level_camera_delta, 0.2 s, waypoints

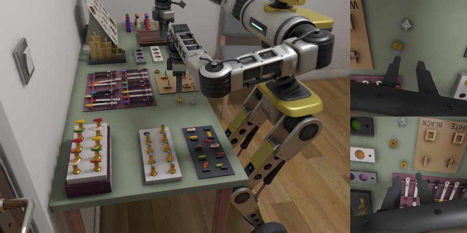R -48 454 1263, -1 100 0, 49 0 -87, 27. L 19 551 982, 0 100 -1, -1 -1 -100, 30. Base. Camera 636, 0 57 82, 100 -1 0

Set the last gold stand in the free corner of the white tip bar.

R500500500 L505511527500500500500 B500500500
